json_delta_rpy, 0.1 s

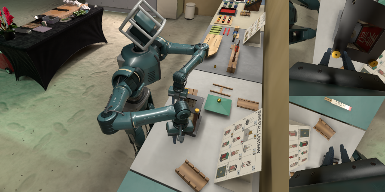R 399 -388 320, -1 1 -100, -86 -51 0, 21. L 303 -62 235, 1 0 -100, 100 5 1, 35. Base. Camera 502 -935 1086, -33 67 -66, 91 41 -4

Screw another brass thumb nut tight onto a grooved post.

{"left": {"position": {"x": -0.4, "y": -0.4, "z": 0.6}, "rotation": {"roll": -0.2, "pitch": -0.1, "yaw": 6.0}}}
